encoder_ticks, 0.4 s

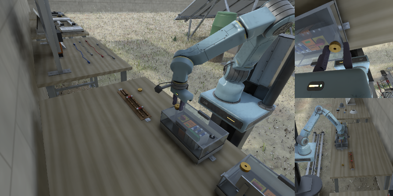R joints -43 39 -58 112 24 63 131, 517 16 108, -1 -1 -100, -7 -100 1, 36. Torso joints 508. Base. Camera 954 437 524, -46 -69 -56, -85 53 5
1559,2494,1387,3320,2324,2759,3538,36,508,0,0,2048

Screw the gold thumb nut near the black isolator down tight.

1674,2435,1573,3285,2207,2697,3096,36,508,0,0,2048
